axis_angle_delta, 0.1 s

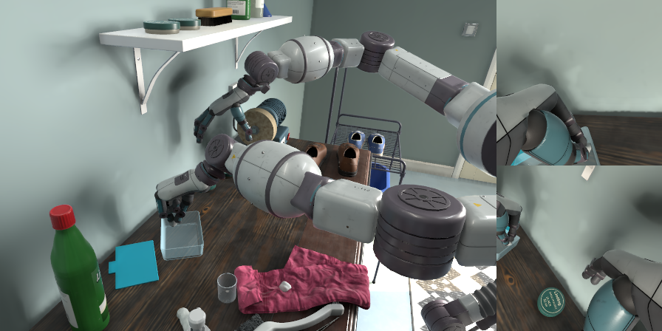R 830 -479 166, 0 0 -100, 100 -1 0, 119, tips 22 -23 147, 30 139 148, 6 139 149. L 985 -227 44, 12 -16 -98, -99 -13 -10, 0, tips 22 -47 154, 26 -65 155, 9 -56 79. Camera 899 553 597, -13 -88 -46, -99 13 3

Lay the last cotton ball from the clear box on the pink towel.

right position: 0.0 0.0 0.0; thumb: 0.0 0.0 0.1; index: 0.0 -0.1 0.0; middle: 0.0 0.0 0.0
left position: -0.3 0.4 2.8; thumb: 0.1 -1.7 -0.6; index: 0.2 1.6 -0.6; middle: 0.0 0.0 0.0
